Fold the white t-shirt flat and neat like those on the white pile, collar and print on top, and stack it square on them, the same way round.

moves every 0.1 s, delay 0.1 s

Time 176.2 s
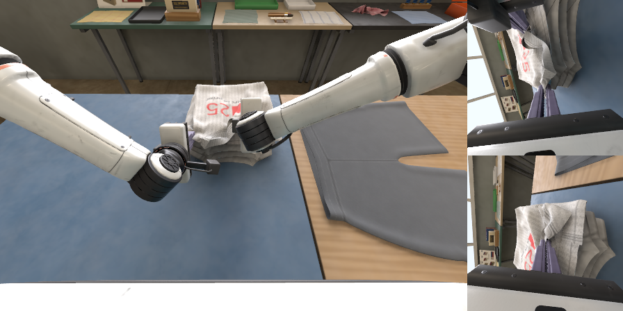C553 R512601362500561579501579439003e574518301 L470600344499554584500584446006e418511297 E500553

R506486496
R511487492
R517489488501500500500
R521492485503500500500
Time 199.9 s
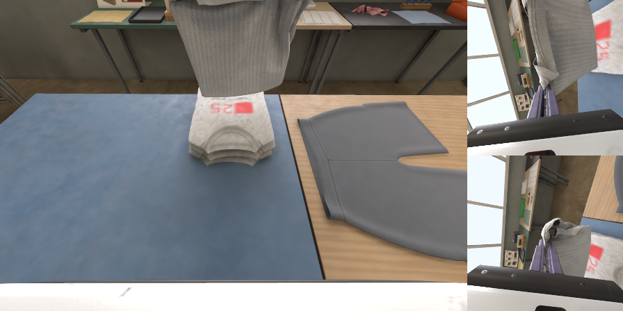C553 R529523387500553585504584447007e587489283 L474525387499555584500584445006e417485282 E500553

R500492511500499500500 L499494511
R500495506 L500497506
hold
R500499499
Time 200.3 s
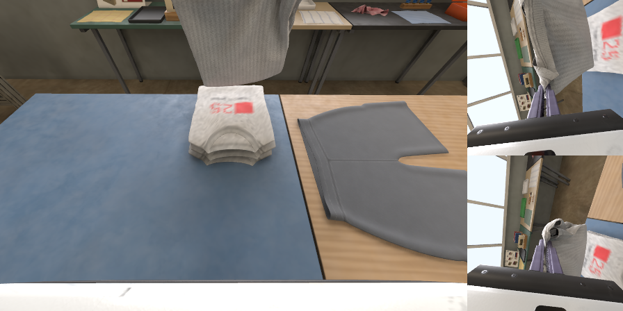C553 R529519392499554584504584446007e584490285 L474523392499553584500584447006e420486283 E500553

hold
L499499500
hold
hold
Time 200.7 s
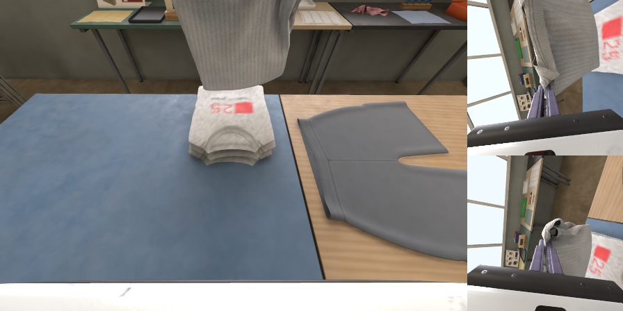C553 R528519392499553585504584447007e584490285 L474523392499553585500585447006e420486283 E500553

hold
hold
hold
hold
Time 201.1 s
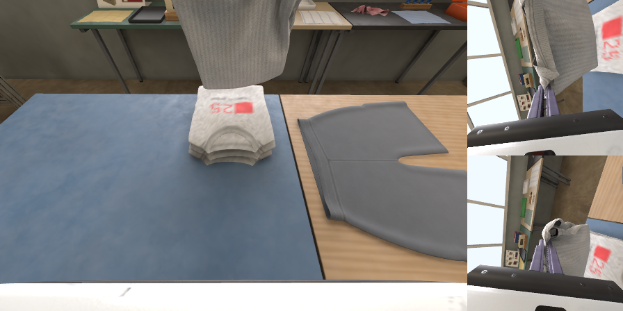C553 R529519392499553585504585447007e584490285 L474523392499553585500585447006e420486283 E500553

hold
hold
hold
hold
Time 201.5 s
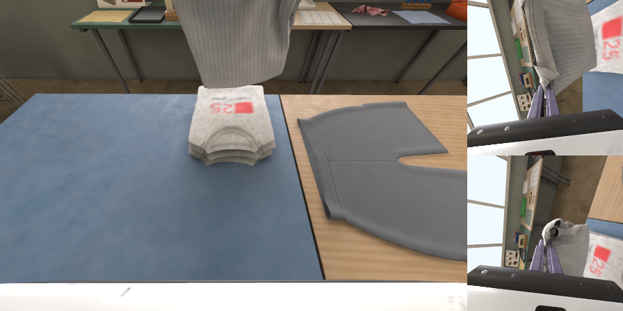C553 R529519392499553585504585447007e584490285 L474523392499553585500585447006e420486283 E500553

hold
hold
hold
hold
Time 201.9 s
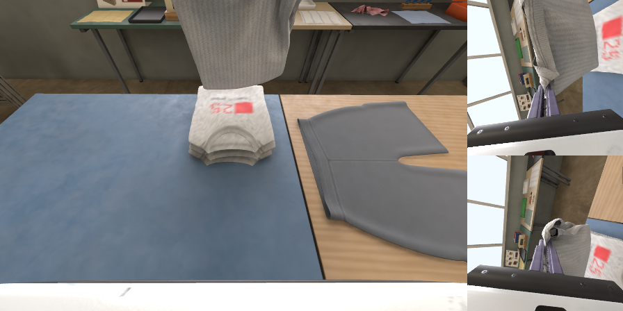C553 R529519392499553585504585447007e584490285 L474523392499553585500585447006e420486283 E500553

hold
hold
hold
hold
E500493
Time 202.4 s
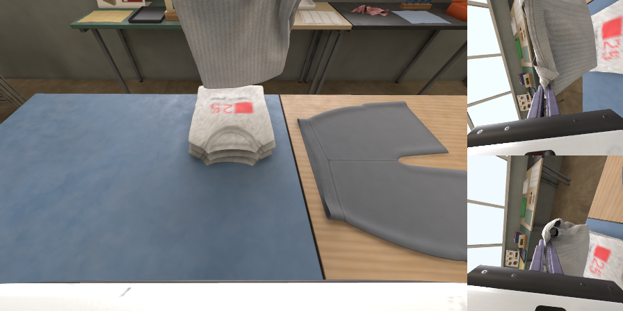C553 R529519392499553585504585447007e584490285 L474523392499553585500585447006e420486283 E500553

E500471
E500444
E500424
E500425
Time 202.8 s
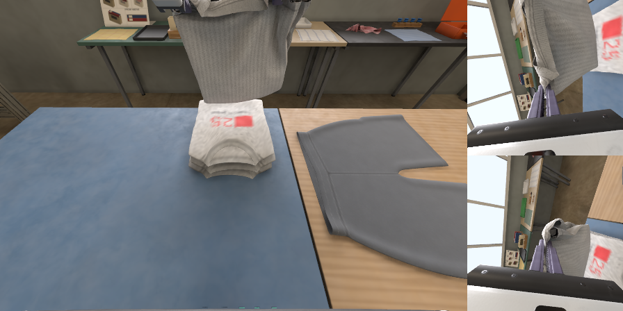C547 R529521391499553585504584447007e584491284 L474525391499553585500585447006e420488282 E500547

E500447
hold
hold
hold
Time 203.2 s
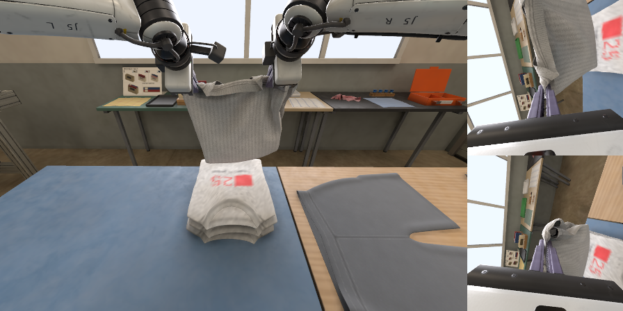C532 R528527389499553585504585447007e584497281 L474530388499553585500585447006e420494280 E500532

hold
hold
hold
R499492500501498497500 L501500500500499498500
R497483500501496493500 L502499500501497496500
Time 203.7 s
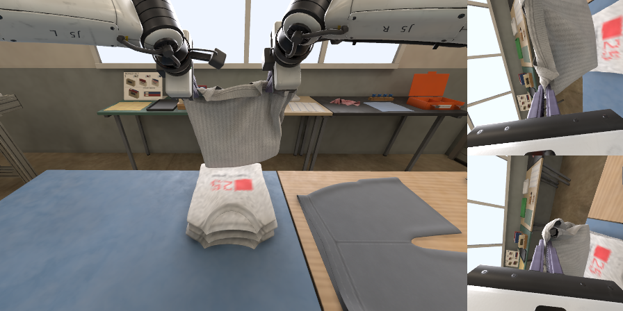C532 R528527389499553585505584447007e584497281 L474531388499553585501585447006e420494280 E500531

R495474500501495490500 L503498500501496493500
R495469500502493488500 L503498499502495491500
R495467500502492488500 L503498500502494490500
R495467499502493488500 L504498500502494491500e503497499
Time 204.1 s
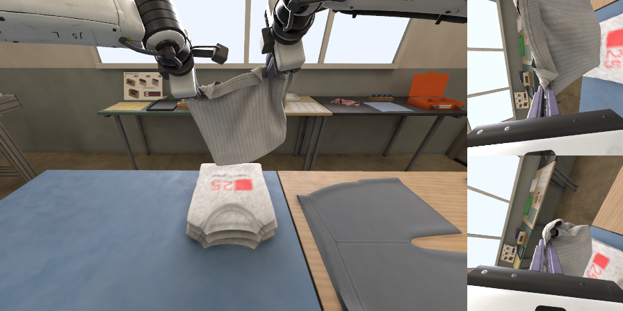C532 R527515389500552586523583450007e581494280 L475530388499552586514585449006e420494280 E500531

R496473500502494490500 L503499500501496493500
R498476500502495492500 L503495500501497495500
R506467500 L509478500500498497500
R510462500 L513465500
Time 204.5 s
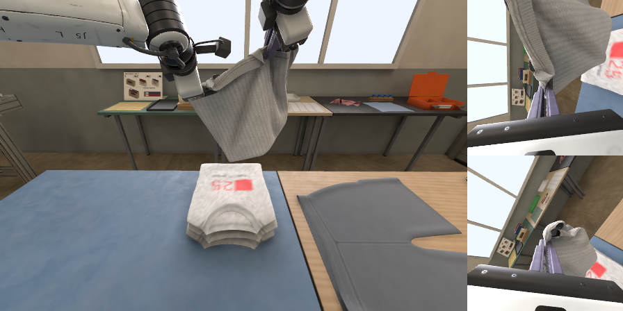C532 R526503389500550586538580454007e577492279 L477528388499551586525584451006e421493280 E500531

R503492499500500500500 L503492499
R492524500 L492524500
R496508502 L496509502
R508477501 L507478501
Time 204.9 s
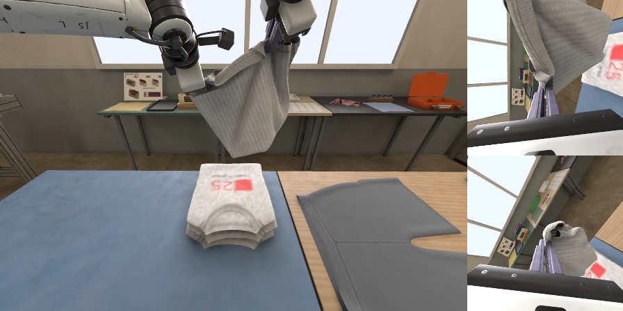C532 R526502389499551586538580453007e576491279 L477527388499551586525583451006e423493280 E500531

R504491497 L504491497e503496497
R492526498 L492526498e490503499
R489531503 L488531502
R495512502 L495513501500500499500
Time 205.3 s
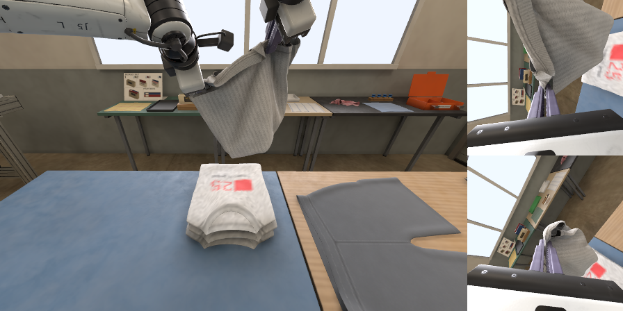C532 R525504389499550586538580454007e576491279 L477529388499551586525583451006e422493280 E500531

hold
hold
hold
L499501501
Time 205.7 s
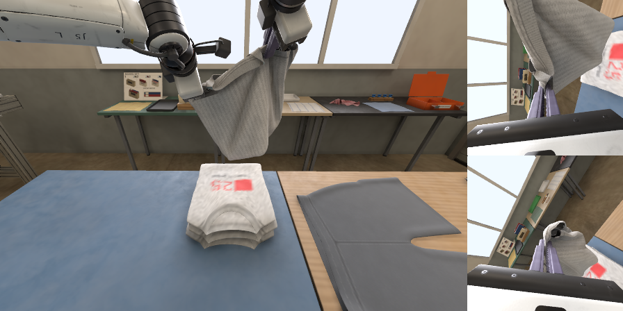C532 R525505389500550587538580454007e576492279 L476529388499550586526583451006e421493280 E500531

L499500501
R500499500 L499500501
L499501501
hold
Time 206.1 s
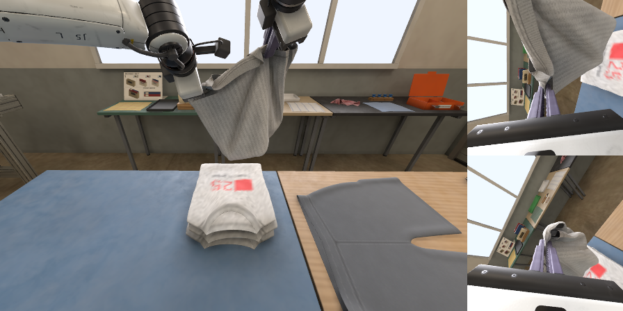C532 R525505389500550586538580454007e576492279 L476530389499551586526583451006e421493280 E500531

hold
hold
hold
hold
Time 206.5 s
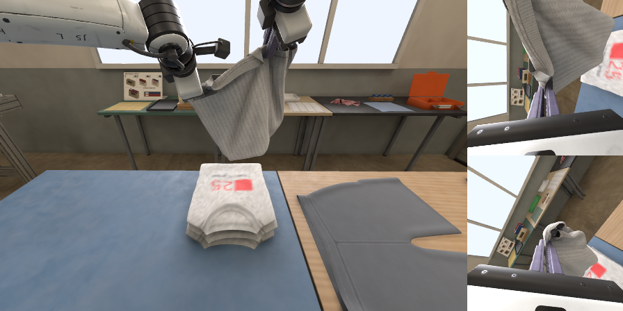C532 R525505389500550586538580454007e576492279 L476530389499551586526583451006e421494280 E500531

hold
hold
hold
hold
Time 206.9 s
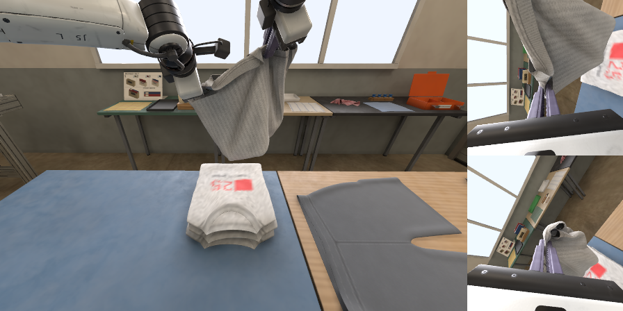C532 R525505389500550586538580454007e576492279 L476530389499551586526583451006e421494280 E500531

hold
R500507501500501502500 L499499500500501502500
R500515501500503505500e503501500 L497498501500502503500
R502525502499505508500e506503501 L496496502499503505500
R502530502499506510500 L495495503499503506500
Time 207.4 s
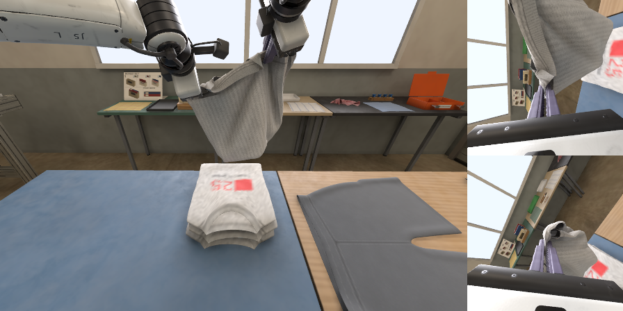C532 R525509389500550586532582452007e577492280 L475529389500551586522584450006e420493280 E500531

R502535503499507512500 L495495503499504507500
R503538503499508513500 L495496503499505508500
R502536502498507512500 L495495503499505508500
R502533502498507511500 L495496502499504507500
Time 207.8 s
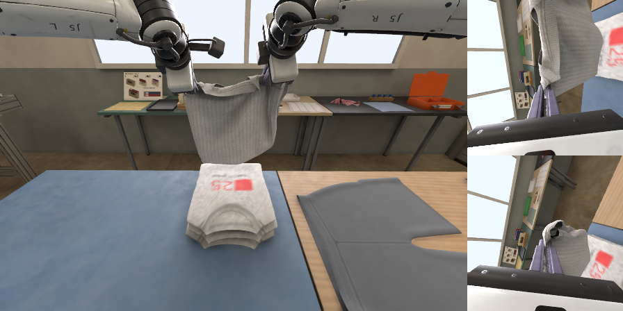C532 R526525391500552586512585449007e581496282 L473527390499552585509585448006e420494280 E500531

R502526502499505509500 L496497502499503505500
R501519501499504507500 L497497502499502504500
R501509501
hold
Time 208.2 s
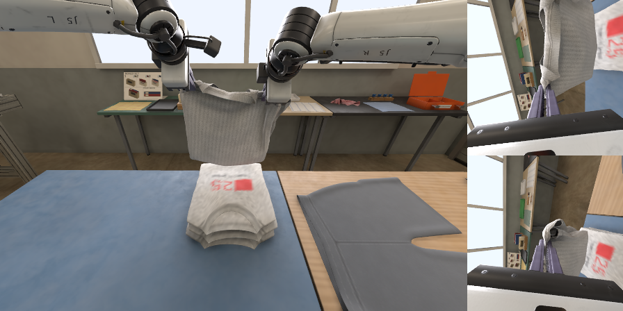C532 R527535391500553585497585447007e583500284 L472526391499554584500584446006e420494280 E500531

hold
hold
hold
hold
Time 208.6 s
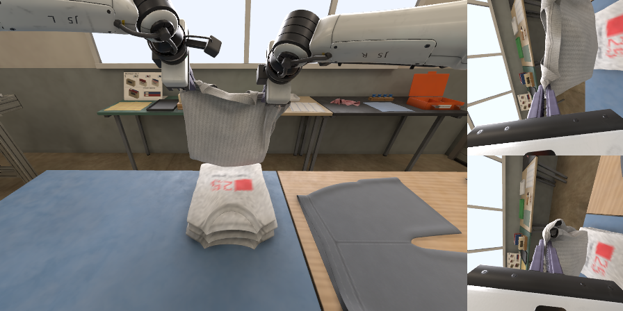C532 R527535391500553585497585447007e583500284 L472526391499554584500584446006e420494280 E500531

R500499499 L500499499
R500499498 L501499498
hold
L500499500
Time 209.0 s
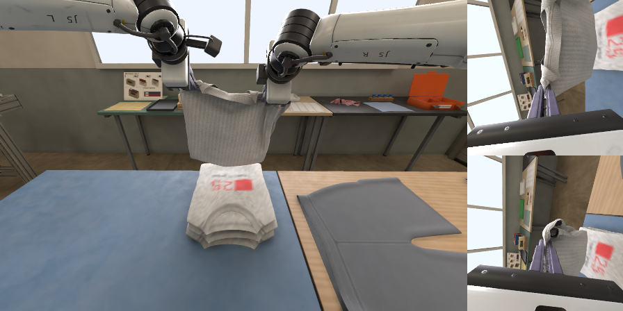C532 R527535391500553585497585447007e583500284 L472526391499554584501584446006e420493280 E500531

hold
hold
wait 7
R501500504 L501500504
R502500509501500500500 L502500509501501500500
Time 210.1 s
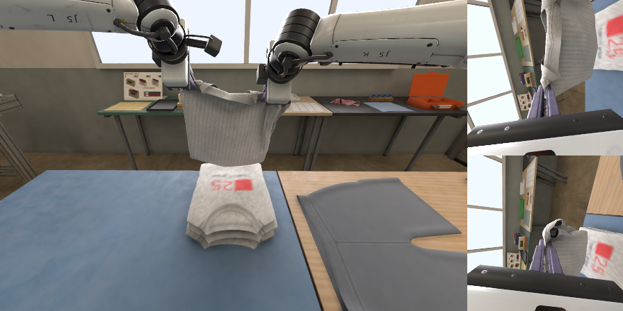C532 R527535391500553585497585447007e583500284 L472526391499554584500584446006e421493280 E500531

R503502513 L503502513
R504503515 L503503515501500500500
R503504517501500500500 L504504516
R503506518 L504506517
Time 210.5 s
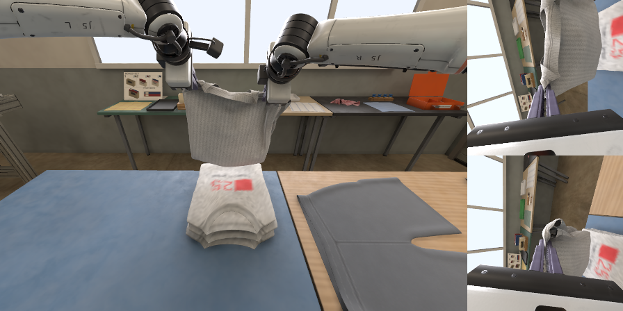C532 R528536396500553585497585447007e581502286 L473526396499553585500585447006e423496283 E500531

R503509518 L503509518501500500500
R503511517501500501500 L502511518
R502516516 L502516516
R501521514 L501522513
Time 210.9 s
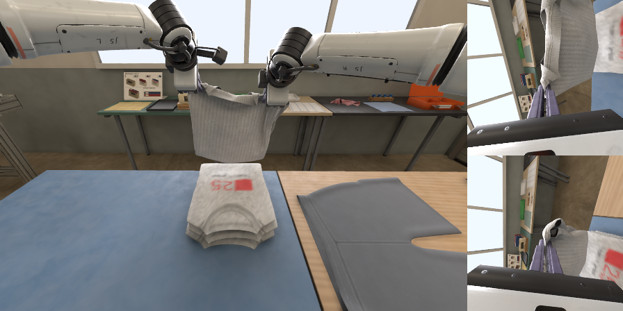C532 R529539404499552585497585448007e578507289 L474530404499553585500585447006e429500287 E500531

R500523508e496508505 L500525508
R500523500 L500525500
R500519487500500499500 L499522485
R501517476499500499500 L499519473499500500500e483488489
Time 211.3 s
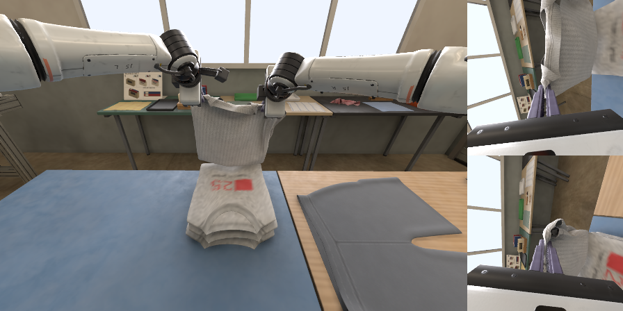C532 R529549407499552585497585448007e577511291 L475541407499552585500585448006e429505290 E500531

R500515469499499499500 L498518466
R499517467 L499519464
R499519469499500499500 L498522466
R499520471 L498524469
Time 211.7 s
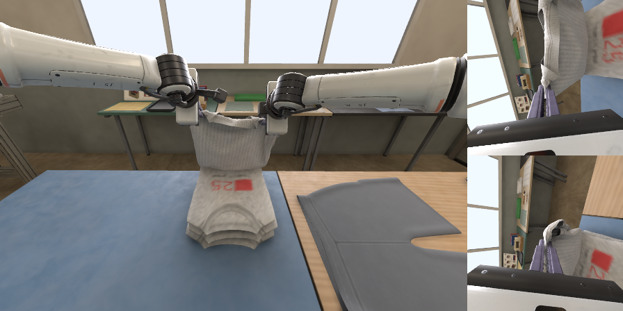C532 R529557395499553585499585447007e585509288 L474549394499553585500585447006e421500285 E500531

R499522472 L498525470
R499522472500500499500 L498526470
R498523473e506500497 L498526471e485511501
R498523473 L499527472
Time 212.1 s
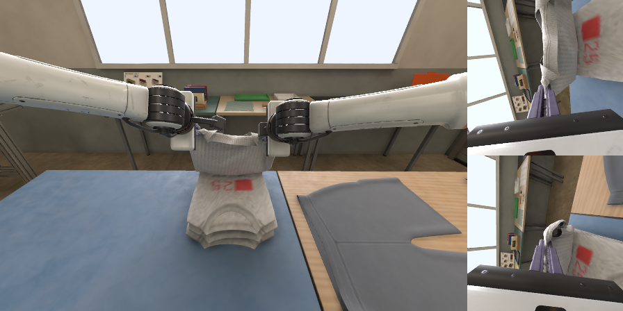C532 R529566383500553585500585447007e590509287 L473560380499553585500585447006e415500283 E500531

R499524474 L499528474
R500525474 L499528475
R500525475500499500500 L499528475
R499524476501499500500 L498528476501500500500
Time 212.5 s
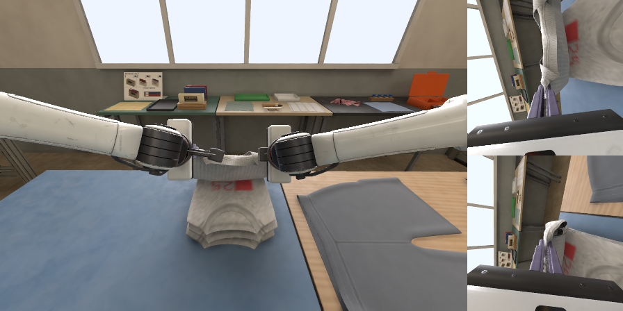C532 R528576371500553585500585447007e592511287 L473572368499553585500585447006e410505284 E500531

R500525477501500500500 L499527478
R500525478501501500500e497510506 L499527479501500501500e503511507
R500524479501501500500 L499526479501500501500e505511508
R499522479501500500500 L499525480502500500500e504512508
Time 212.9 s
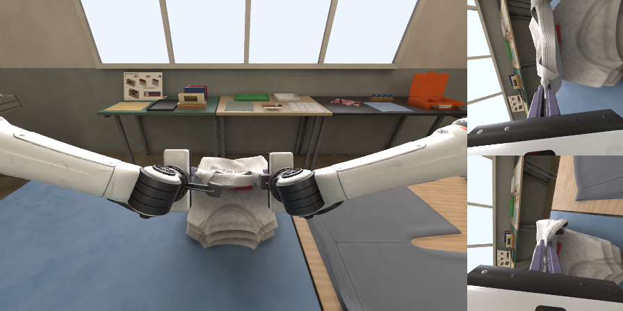C532 R528587361500551586500586449007e593516289 L472584358499551586500586449006e410510286 E500531

R499521480501500500500 L499524482e504514508
R499520481502500500500 L499523483501500500500
R500518483 L500521484502500500500
R500517484501500500500 L500520485
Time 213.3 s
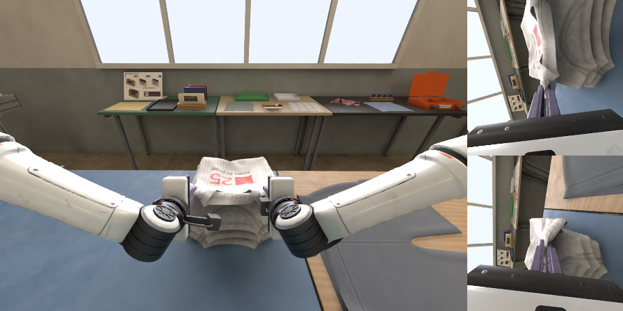C532 R527596352500549587501587451007e591522291 L471594350499549587500587451006e411516290 E500531

R500515485502500500500 L499518487501500500500
R499514486 L499516488502500500500
R499512488501500500500 L499515489
R500510490501500500500 L500513491
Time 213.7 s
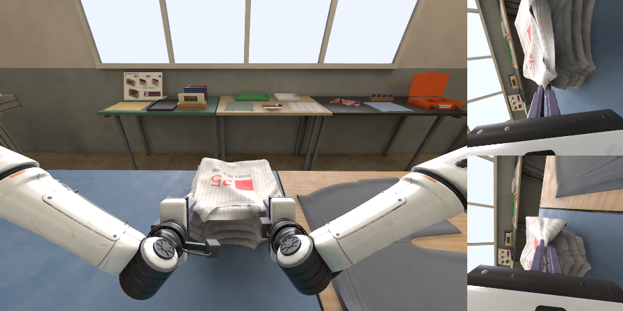C532 R527603346499547588501588453007e589528294 L471602344500547588500588453006e414523293 E500531

R500508492 L500509493501500501490
R500507494e493504503 L500507495e507505503
L500504497e504501502
R500500499501500500500 Le501499501
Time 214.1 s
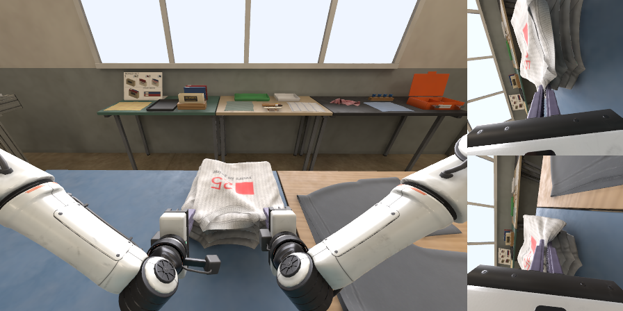C532 R527607342499546589501589454007e587531295 L471606341499546589500589454005e416527295 E500531

hold
hold
hold
L500500500
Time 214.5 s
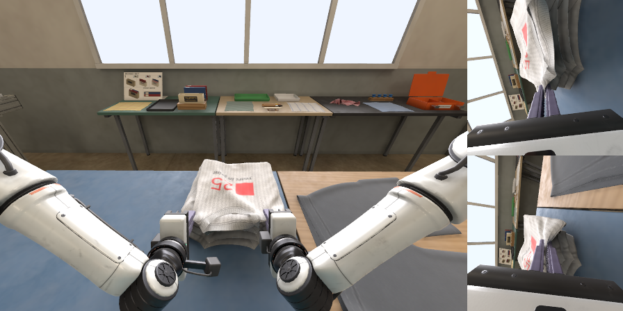C532 R527607342499545589501589455007e586531295 L471607341499546589500589454005e416528295 E500531

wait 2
R500501498 L500500499
R500501497499500500500 L500501497499500500500
R500502495498500500500 L500502495
R500502493 L500502493499500500500
R500503492498500500500 L500503492498500500500
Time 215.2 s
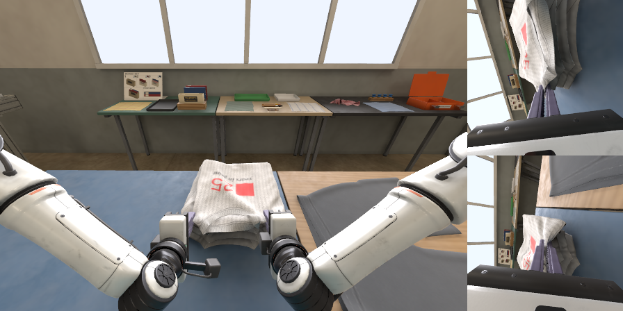C532 R527608341499547588501588453007e586531295 L471608340499547588500588453005e416528295 E500531

R500503492498500500500 L500503492498500500500
R501504492498500500500 L500504492498500500500
R501505491498500500500 L500504492498500500500
R500504492498500500500 L500504493498500500500
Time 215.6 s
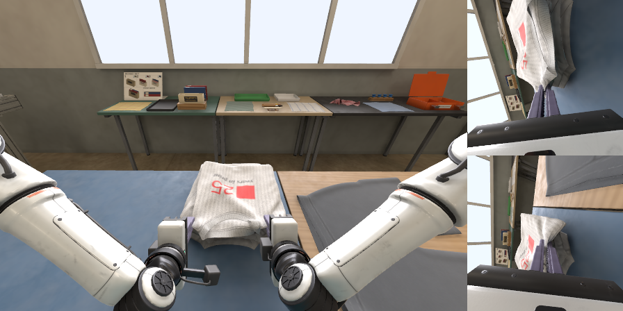C532 R527609337499549587501587451007e586532295 L471609336499549587500587451005e416528295 E500531

R500504493498500500500 L500504494498500500500
R500503495 L500504496
R500503496499500500510 L500503497499500500511
L500503498
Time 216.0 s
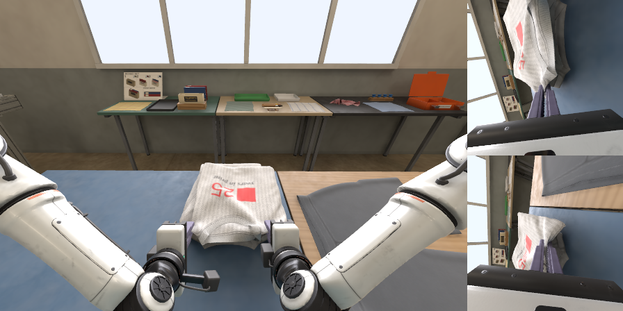C532 R527611334499551586501586449007e586533296 L471611334499552586500586448005e416529296 E500531

R500502499500500500520 L500502499500500500521
R500503499 L500502499
R500503499500500500510 L500503499500500500526
R500503499 L500503499
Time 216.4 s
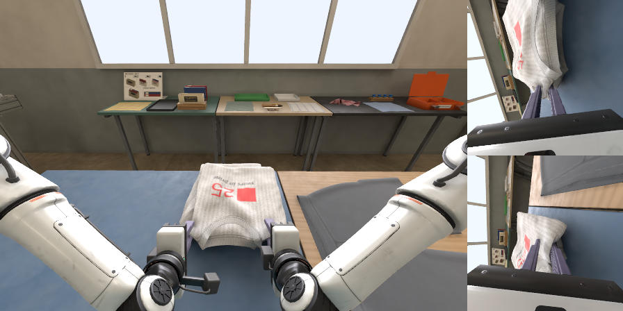C532 R527612334499551586501586449027e586534296 L471612333499552586500586448027e416530296 E500531

R500503499500500500508 L500503499500500500509
R500503499 L500504499
R500503498500500500506 L500504498500500500506
R500503498 L500503498
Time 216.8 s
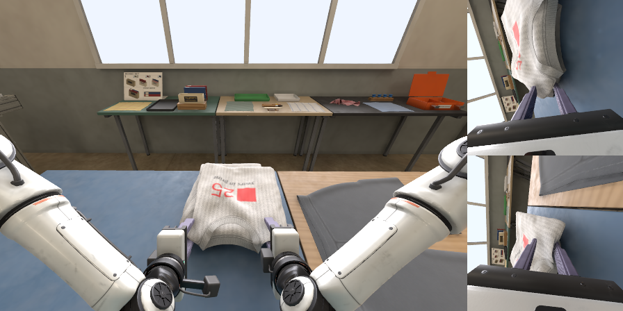C532 R527613333499552586501586448045e585535296 L471613333499552586500586448044e417532296 E500531

R500503498 L500502498
hold
L500501500
hold
